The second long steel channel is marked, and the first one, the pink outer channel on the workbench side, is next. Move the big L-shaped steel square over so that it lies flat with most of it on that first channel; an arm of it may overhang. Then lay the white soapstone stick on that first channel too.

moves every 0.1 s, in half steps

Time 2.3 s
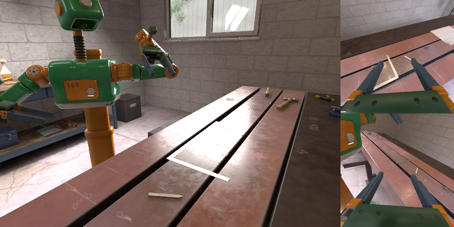C519 R398556407592532523527490404080e326560435 L495525438539557428416491447080e499529501

R498500501 L499500503500500500464
L502504499
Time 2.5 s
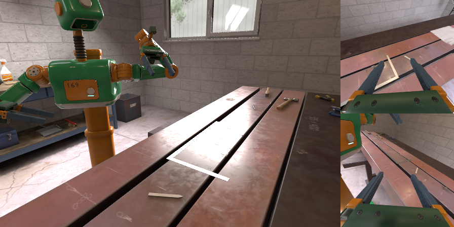C519 R398556407592532523527490404080e326560435 L495526438539557428416491447065e499529501

R499500503 L508510490501498502500
L521526480504494502500e493502523
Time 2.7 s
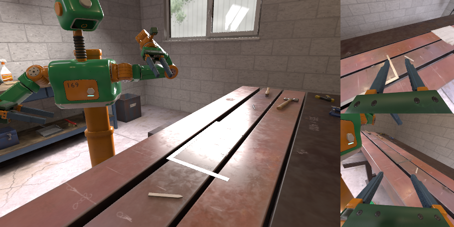C519 R398556407592532523527490404080e326560435 L496527437539558429416491446044e499529502

L532544469505492501500e488500531
L542560461507490503500e491500524
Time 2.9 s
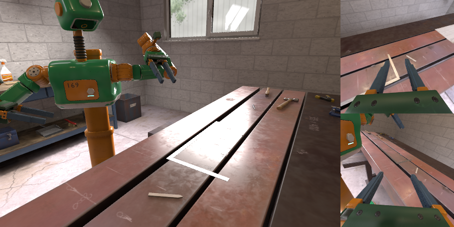C519 R398556407592532523527490404080e326560435 L501533432542561432419492443044e498529505

L547572455505488504500e497498511
L549580454507486503500
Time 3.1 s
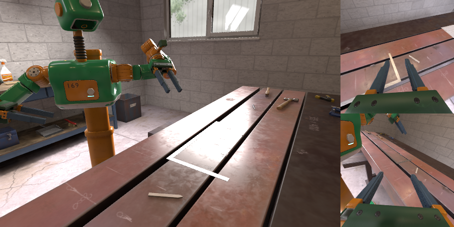C519 R398556407592532523527490404080e326560435 L505539428543563435421492439044e497529506

L548584456508486505500
L548586459508486505500
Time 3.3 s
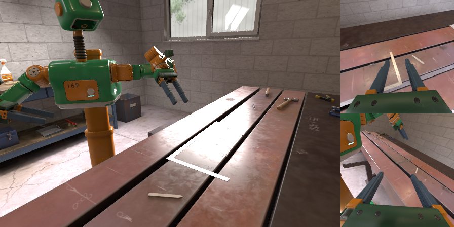C519 R399556407592532522527490404080e326560435 L511549422545566440424493435044e498528504

L546588460507486503500
L543590460508486502500
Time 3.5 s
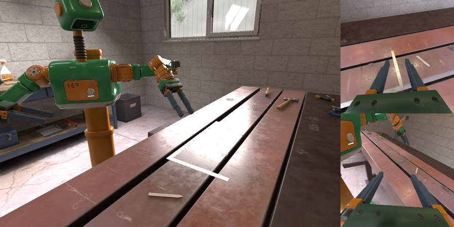C519 R399556407592532522527490404080e326560435 L518561417548569446429494430044e499527500

L543590460509486504500
L543592460508486505500
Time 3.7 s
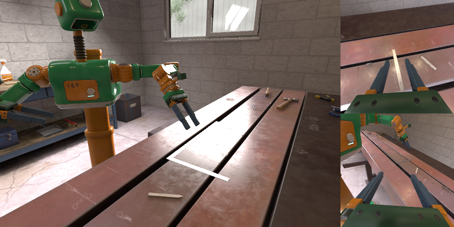C519 R399556407592532522527490404080e326560435 L523571412549572451432496426044e501528494

L543594462508484505500
L539594464508484505500
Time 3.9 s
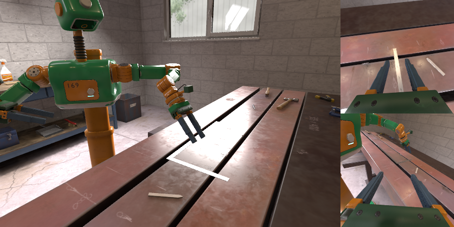C519 R399556407592532522527490404080e326560435 L527582408551574456437498422044e502529487

L536592466508486502500
L530582472505490501500
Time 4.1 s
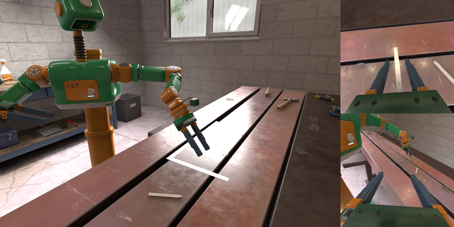C519 R399556407592532522527490404080e326560435 L531590405552576460440499420044e502532479

L521568478503494501500
L514548484e493512462
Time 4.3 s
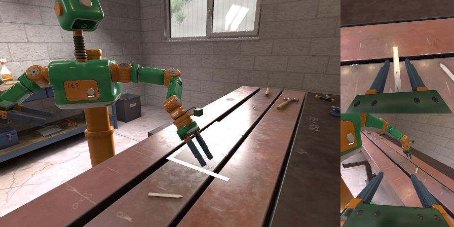C519 R399556407592532522527490404080e326560435 L534599402552577463442501419044e502535474

L509532492
L502514496
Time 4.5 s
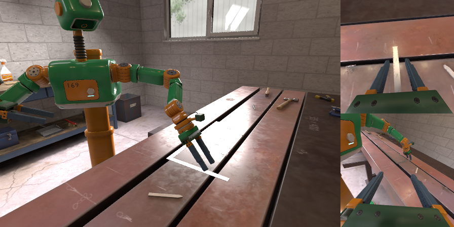C519 R399556407592532523527490404080e326560435 L535602401553577463442500419044e501536471

L497504499
L498500501
hold
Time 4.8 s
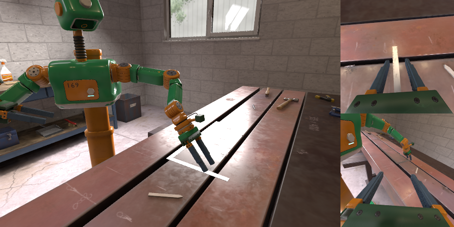C519 R399556407592532523527490404080e326560435 L535602401553576463442500419044e501536471

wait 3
L498496504
hold
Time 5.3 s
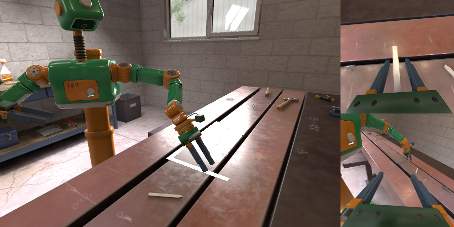C519 R399556407592532523527490404080e326560435 L535602401552576463442500419044e501536471

L497498502
hold
hold
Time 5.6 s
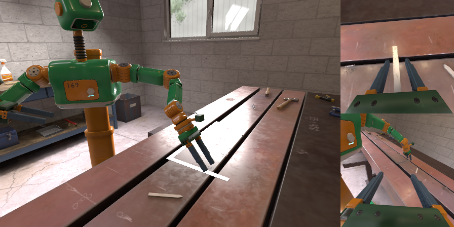C519 R399556407592532523527490404080e326560435 L535602401553576463442500419044e501536471

L501502502
L508514502502500499500
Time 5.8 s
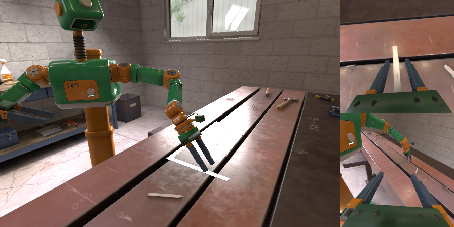C519 R399556407592532523527490404080e326560435 L535602401553576463442500419044e501536471

L513524502503500498500
L508526502
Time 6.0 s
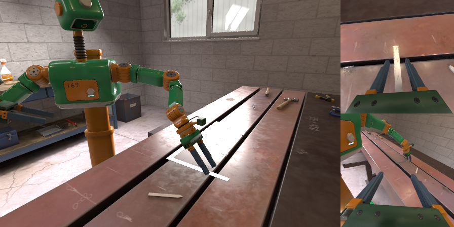C519 R399556407592532523527490404080e326560435 L537605401553577464442502419044e500537469

L504524502502498499500
L499518503
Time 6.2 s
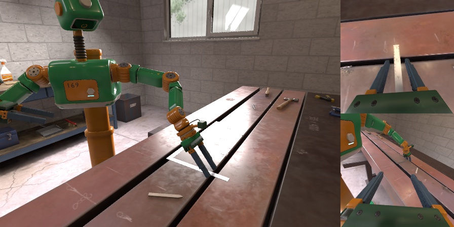C519 R398556407592532523527490404080e326560435 L537607401554576464442503418044e500538468

L497514502
hold
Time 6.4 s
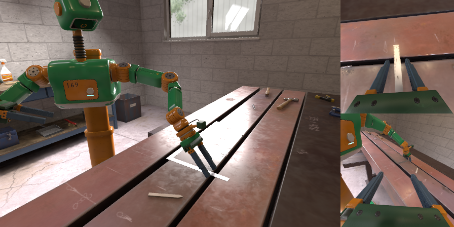C519 R398556407592532523527490404080e326560435 L537607401555576464442503418044e500538468

L498512501
hold
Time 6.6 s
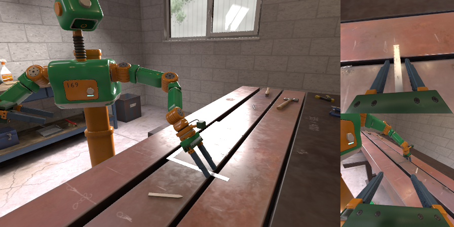C519 R398556407592532523527490404080e326560435 L537607401555576464442503418044e500539468

L498510501
hold
hold
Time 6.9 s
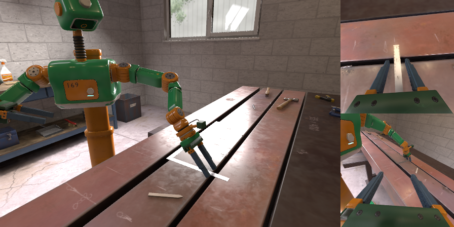C519 R398556407592532523527490404080e326560435 L537607401554576464442503418044e500539468

L498510501502502503460
L498510501502502503460
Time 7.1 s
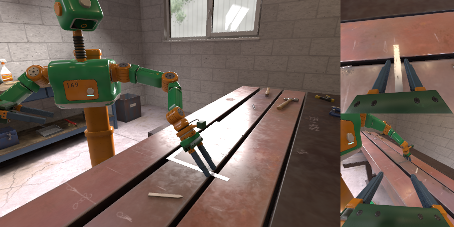C519 R398556407592532523527490404080e326560435 L537607401554576464442503419038e500539468

L498510501501500502462
hold
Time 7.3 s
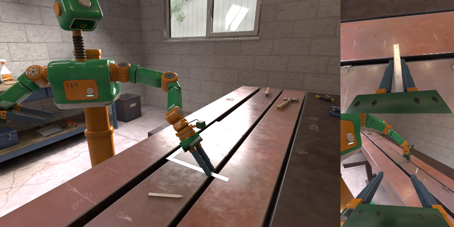C519 R398556407592532523527490404080e326560435 L536607401554576464442503419019e500539467

hold
hold
R503500501
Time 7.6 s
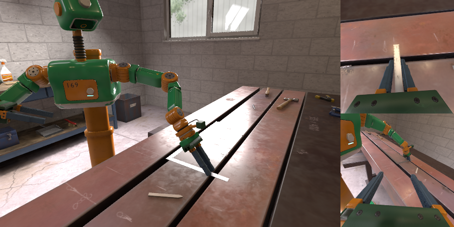C519 R398556407592532523527490404080e326560435 L536607401554576464442503419019e500539468

L499510503501504502500
L493510504501506502500
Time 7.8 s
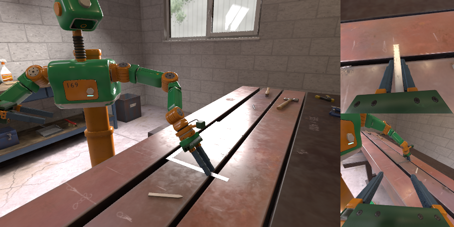C519 R398556407592532523527490404080e326560435 L536607401554576463441503419019e500538468

L484510508502510503500
L474510511503512505500
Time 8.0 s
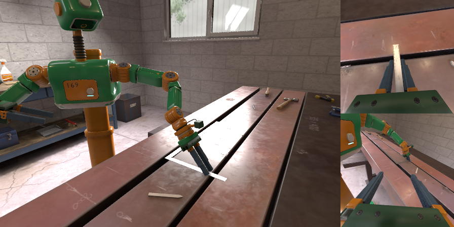C519 R398556407592532523527490404080e326560435 L534607401551577462438503422019e500538469

L462510518503512505500
L455512525503508505500
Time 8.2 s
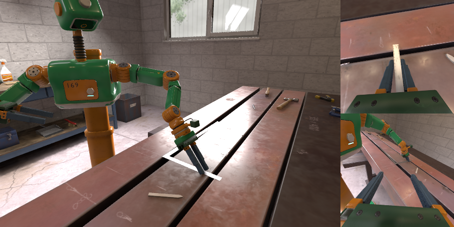C519 R398556407592532523527490404080e326560435 L530607403550576460435503424019e501537472

L451512535507504507500
L452512541
